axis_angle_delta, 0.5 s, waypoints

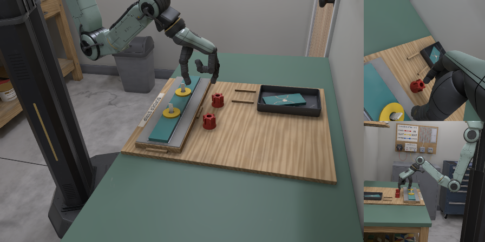R 465 -299 99, -5 -18 -98, 99 -11 -3, 38, tips 19 17 149, 20 95 150, 8 52 89, -14 48 79. Camera 328 -1161 555, 6 82 -57, 99 -13 -7

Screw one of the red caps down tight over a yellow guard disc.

position: 4.6 -2.4 -1.6; rotation: 0.72 -0.12 0.68 13.9; gripper: 3.8; thumb: 0.0 0.0 0.0; index: 0.0 0.0 0.0; middle: 0.0 0.0 0.0; ring: 0.0 0.1 0.0
